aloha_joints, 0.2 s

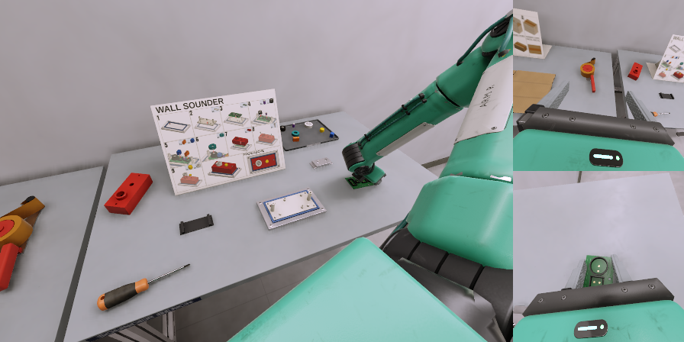R joints -28 123 -28 115 54 -59 -30, 344 -709 18, -6 -70 -71, -100 8 1, 48. L joints 10 55 45 133 -98 94 7, 442 456 334, 83 -25 -50, -30 -95 -2, 110. Torso joints 606. Base. Head -34 43. Camera 122 -46 553, 61 -41 -68, -55 -83 0
[0.182, 0.966, 0.787, 2.317, -1.716, 1.649, 0.122, 1.00, -0.484, 2.147, -0.487, 2.006, 0.944, -1.025, -0.525, 0.44, 0.606, 0.000, 0.000, 0.000, -0.587, 0.742]

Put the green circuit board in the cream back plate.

[0.182, 0.966, 0.787, 2.317, -1.716, 1.649, 0.122, 1.00, -0.485, 2.147, -0.486, 2.007, 0.946, -1.026, -0.526, 0.00, 0.606, 0.000, 0.000, 0.000, -0.587, 0.742]
